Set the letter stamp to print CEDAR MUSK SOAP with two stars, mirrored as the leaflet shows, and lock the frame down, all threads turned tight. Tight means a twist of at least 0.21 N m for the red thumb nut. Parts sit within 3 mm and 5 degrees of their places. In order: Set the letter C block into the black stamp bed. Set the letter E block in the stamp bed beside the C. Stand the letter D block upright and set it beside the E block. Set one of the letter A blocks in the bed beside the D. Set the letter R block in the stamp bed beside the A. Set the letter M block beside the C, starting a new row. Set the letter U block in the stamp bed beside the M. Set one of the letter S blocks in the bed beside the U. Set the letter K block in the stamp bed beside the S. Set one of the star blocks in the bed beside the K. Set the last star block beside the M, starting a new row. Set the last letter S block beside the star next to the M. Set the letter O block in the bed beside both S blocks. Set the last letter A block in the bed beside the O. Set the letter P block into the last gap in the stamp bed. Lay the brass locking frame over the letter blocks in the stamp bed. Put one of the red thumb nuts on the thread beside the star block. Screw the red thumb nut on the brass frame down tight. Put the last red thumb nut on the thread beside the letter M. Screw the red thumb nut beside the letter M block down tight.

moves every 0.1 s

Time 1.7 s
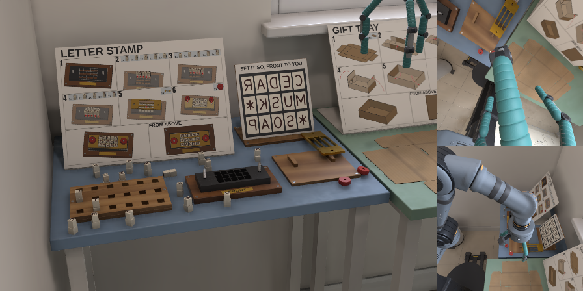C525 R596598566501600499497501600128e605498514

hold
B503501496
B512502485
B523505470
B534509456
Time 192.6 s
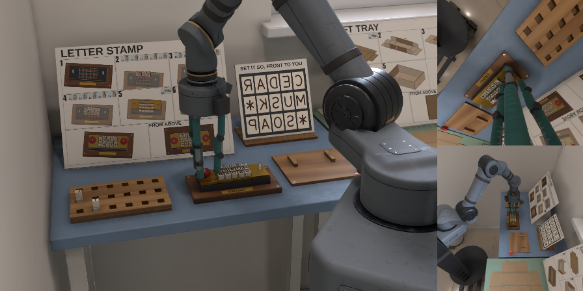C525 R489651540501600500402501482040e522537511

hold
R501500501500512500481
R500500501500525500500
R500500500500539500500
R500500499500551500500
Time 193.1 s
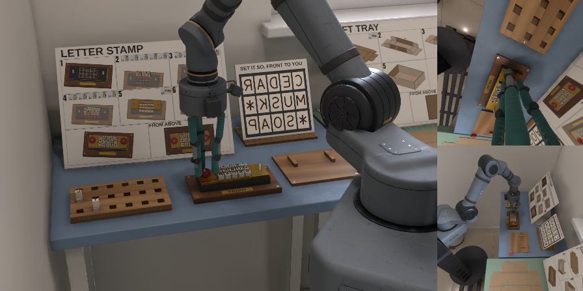C525 R489651540500600500403500526028e521536511

R500500501500556500500
R501500501500557500500
R501500501500558500500
R501500501500558500500e500500500
R501500501500557500500
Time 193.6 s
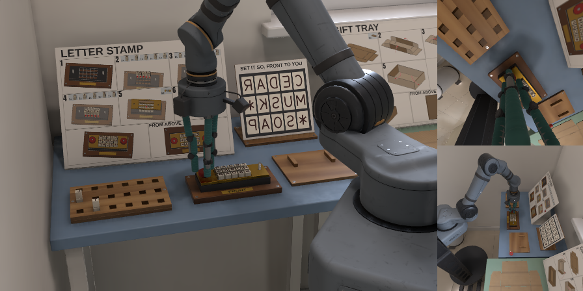C525 R489651540500600500477500597026e520535510

R501500501500557501500
R501500501500558501500
R501500501500556500500
R501500501500547500500
R502500501500538500500
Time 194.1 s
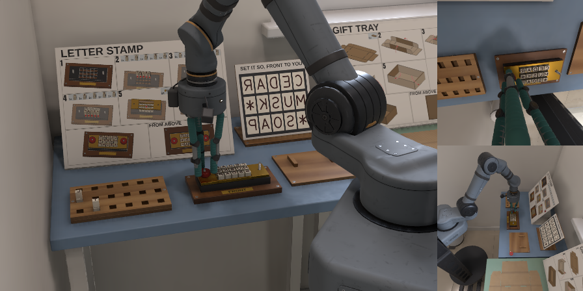C525 R489651540500600500563499578026e518535510

R502500501500534500500
R502500501500534500500
R501500501500533500500
R502500501500533500500
R502500501500533501500
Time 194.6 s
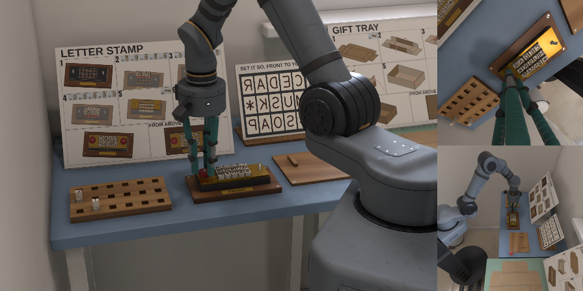C525 R489651540501600500597499526026e517535509

R502500501500533501500
R501500501500533500500
R501500501500533499500
R501500501500533500500
R502500501500533500500
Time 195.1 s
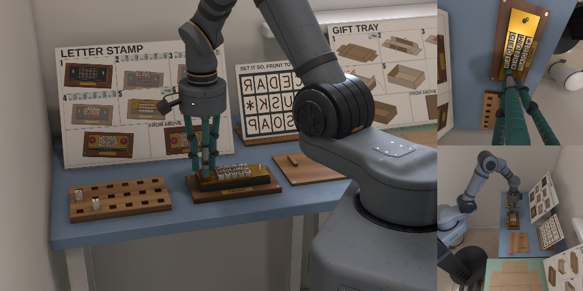C525 R489651540500600500591500459026e515534508

R502500501500534500500
R501500501500534500500
R501500501500533500500
R501500501500533500500
R501500501500533500500
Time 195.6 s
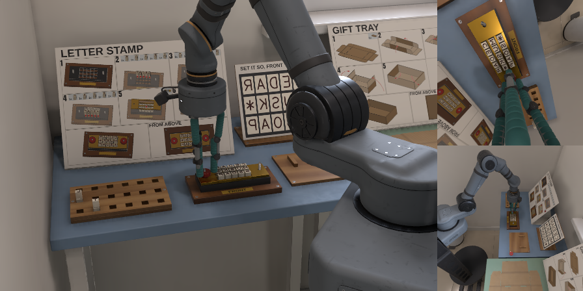C525 R489651540500600501555500416026e514534507

R502500501500533500500
R502500501500533500500
R501500501500532500500
R500500500500496500500
hold
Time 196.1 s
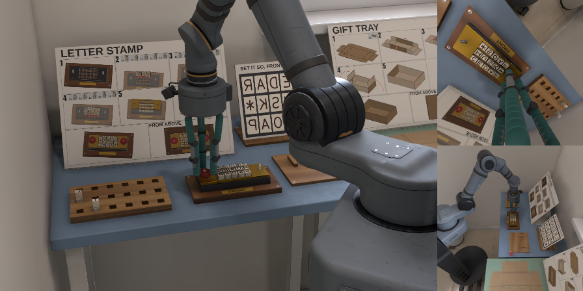C525 R489651540500600500523500403027e513534506

hold
hold
hold
R501500500500506500500
R501500500500512500500
R500500500500514500500
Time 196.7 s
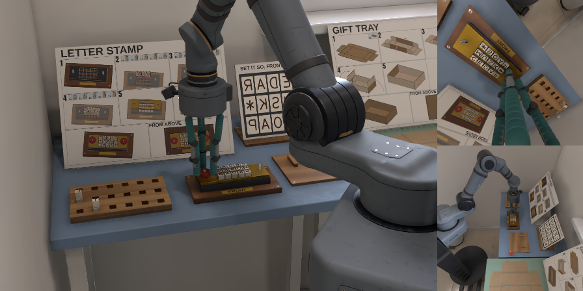C525 R489651540500600501516501401026e513534506

R500500500500511500500
R500500500500507500500
hold
hold
R501500500500501500512
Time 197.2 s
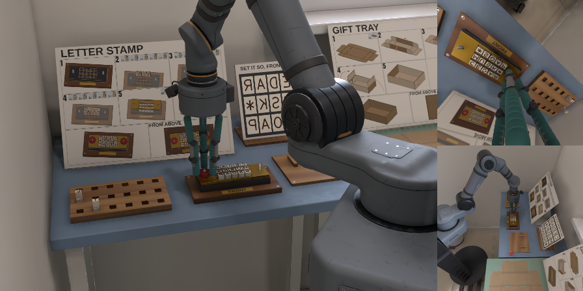C525 R489651540500600501506501400026e513534505

hold
hold
hold
R500499500
R502493500500498500500
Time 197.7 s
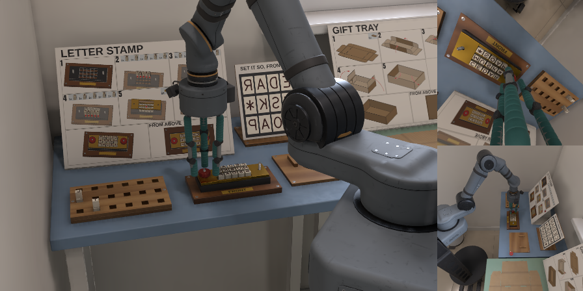C525 R489651540500600501505501400038e513534505

R507488501500495500500
R523490504500487500500
R540495507500478499500
R551498510500468499500
R555500510500461500500
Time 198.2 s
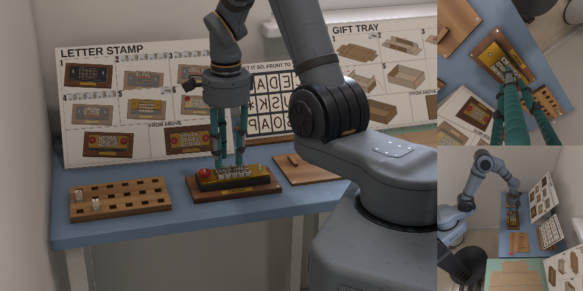C525 R504647543500600501537501407038e524530506

R554500509499458500500
R550500508500457499500
R547500508500456499500
R545500508500456499500
R545500508500457499500
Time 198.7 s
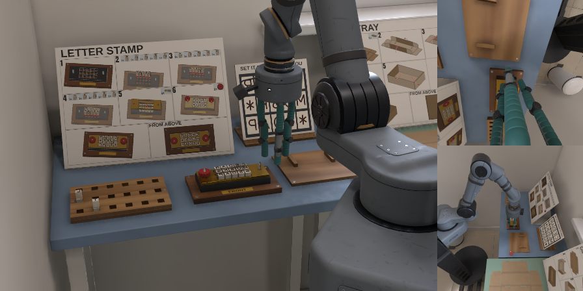C525 R531647548500600501593501462038e543527511

R544501508500457499500
R544500507500456499500
R545500508500456499500
R548500508500457499500
R550500509500457499500
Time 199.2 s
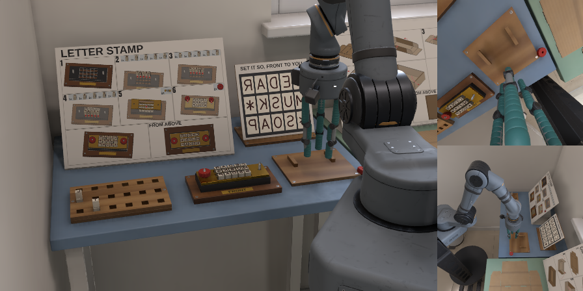C525 R556647553500600501591500542038e561527515

R553502510500458500500
R554506509500461500500
R544515508500469499500
R529521505500479499500
R514519503500489499500
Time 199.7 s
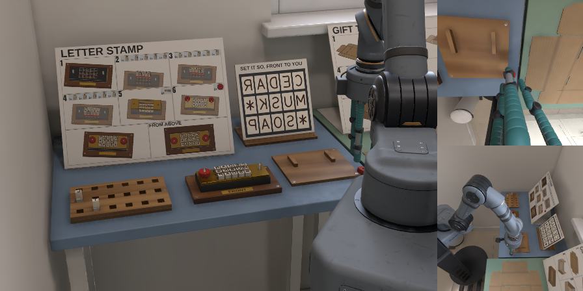C525 R580653558499600500549501587038e578531521

R504512501500496499500
R500505500
hold
hold
R500495499500508500500
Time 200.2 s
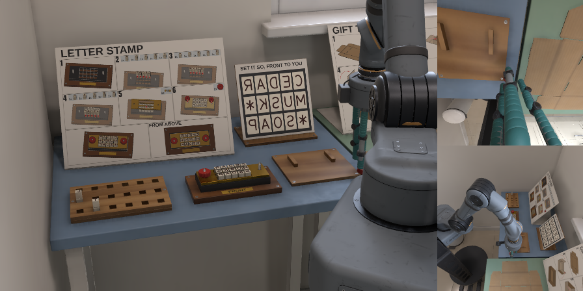C525 R581656558500600500546500589038e579533524

R500491497500516500500
R501493494501518500500
R501499492500515500500
R501503495500508500500
R501505498
